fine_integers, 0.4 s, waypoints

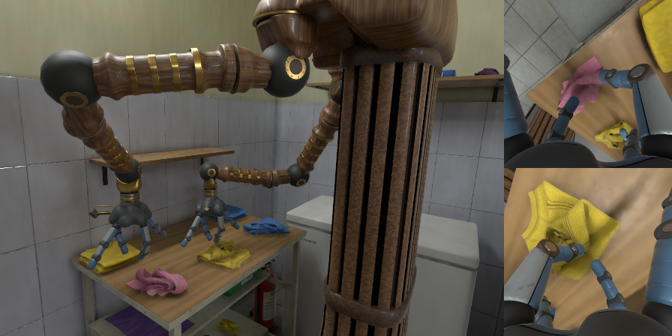R 527 12 78, -10 2 -99, 98 -17 -10, 23, tips 0 -22 178, 141 0 162, 0 21 178, -140 0 163. L 577 355 128, 0 0 -100, 99 12 0, 55, tips 0 37 179, 146 0 157, 0 -37 179, -143 0 161. Base. Camera -284 890 592, 57 -81 -17, -82 -58 3
52718,1200,7809,-23369,-19748,923,2266,0,-2158,17849,14124,-9,16178,-23,2067,17822,-13970,-6,16303,57698,35459,12808,-20821,-23518,49,5452,0,3738,17864,14573,-5,15742,-3,-3674,17887,-14254,-17,16068,0,0,0

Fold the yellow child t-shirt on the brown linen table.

53163,1474,4922,-24416,-17921,1224,2345,0,-2158,17949,14566,-9,15710,-23,2167,17922,-14574,-6,15741,57704,35462,12802,-20824,-23518,53,5500,0,3681,17922,14560,-5,15771,-3,-3712,17901,-14609,-17,15700,17,0,1
